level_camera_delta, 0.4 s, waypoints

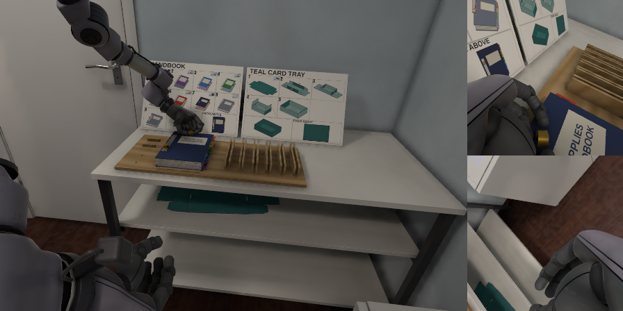R -88 307 265, 15 23 96, 33 91 -27, 16, tips 15 31 124, 22 62 125, 5 62 125, -12 63 122, -31 63 109. L -138 439 949, 31 66 -69, -83 -17 -54, 15, tips 15 -26 108, 23 -67 110, 5 -44 74, -11 -40 65, -27 -38 59. Base. Camera 491, 2 48 88, 100 -5 0

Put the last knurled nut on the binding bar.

R500500500500500500501t500500500i500501500m500500501r500500500l500500500 L497491503542500519500t500500500i499500500m500500500r500500501l500500500 B500500500
